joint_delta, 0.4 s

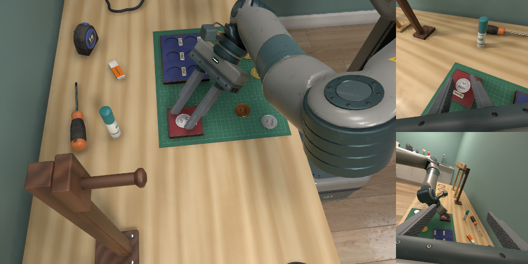R joints 53 47 -30 122 -80 52 -26, 570 -87 1112, 28 94 -21, 95 -24 20, 128. L joints 92 38 -111 126 -139 99 125, 618 260 831, 59 39 -71, 54 -84 0, 42. Torso joints 608. Camera 629 650 1431, -6 -50 -87, -99 11 0

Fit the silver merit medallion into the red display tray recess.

R501500500500500501501500 L552495534543574543505532 T499
